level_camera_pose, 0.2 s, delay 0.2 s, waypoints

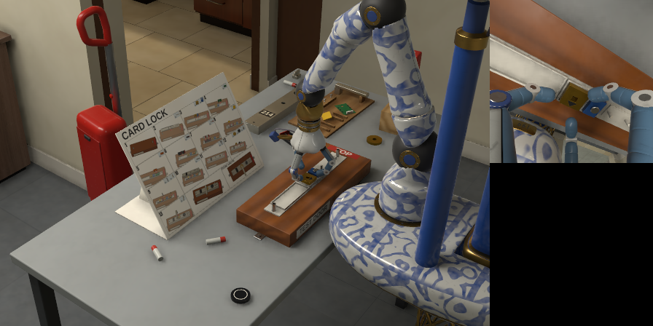R 171 1077 1524, 2 100 -3, 62 1 79, 49, tips 0 -32 133, 28 17 133, -28 16 134. Base. Camera 1151, 0 56 83, 100 0 0
R543769631502600497562501579049t500500500i500500500m500500500 B500500500

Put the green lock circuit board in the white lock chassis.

R550764649502600498552500585027t500510499i489493499m511493499
